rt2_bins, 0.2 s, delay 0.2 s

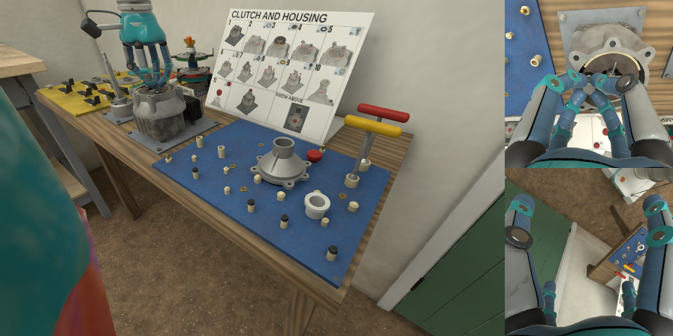R 383 -249 1301, 0 0 -100, 0 100 0, 126, tips 0 -73 123, 72 0 123, 0 72 123, -72 0 123. L 320 582 943, 0 1 -100, -78 63 1, 10, tips 0 11 123, 11 0 123, 0 -12 123, -12 0 122. Base. Head 47 37. Camera 135 64 1089, 54 58 -61, 73 -68 0

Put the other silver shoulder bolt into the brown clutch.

0 128 128 128 128 128 128 0 128 128 128 128 128 128 128 128 128 128 128 128 128 128 126 128 128 128 255 128 128 128 128 128 128 128 128 128 128 128 128 128 128 128 128 128
